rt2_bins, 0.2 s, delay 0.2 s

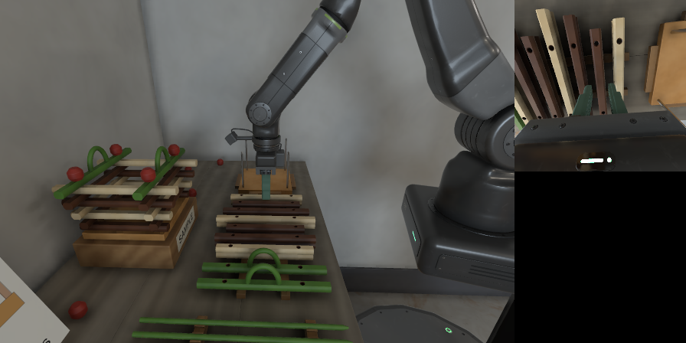R 518 18 72, 0 0 -100, 29 -96 0, 26. Base. Camera 331 597 397, 31 -86 -40, -94 -34 -1

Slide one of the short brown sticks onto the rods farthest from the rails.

0 128 128 121 128 128 128 194 128 128 128
